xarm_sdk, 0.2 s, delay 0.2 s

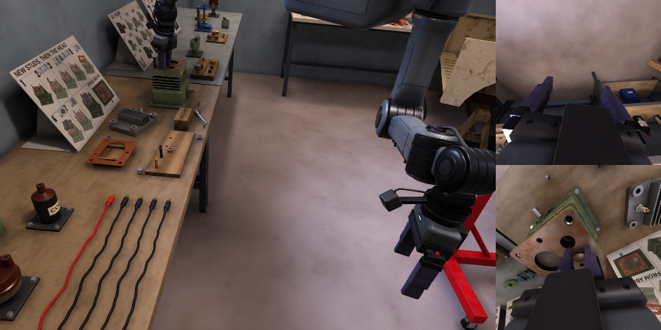R 63 -715 174, 3 -9 -100, 95 31 0, 24. L 361 441 193, 13 -4 -99, 87 48 9, 94. Base. Camera 880 488 673, -63 -54 -57, -69 72 8
right.set_servo_cartesian([62.6, -714.5, 173.7, -179.9, 5.6, 108.0])
right.set_gripper_position(216)
left.set_servo_cartesian([361.2, 441.0, 192.7, 174.7, 5.4, 118.2])
left.set_gripper_position(850)
base.move(0.0, 0.0, 0.0)

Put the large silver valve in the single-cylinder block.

right.set_servo_cartesian([62.6, -714.5, 175.3, -179.9, 5.6, 108.0])
right.set_gripper_position(351)
base.move(-0.1, -0.1, 0.0)
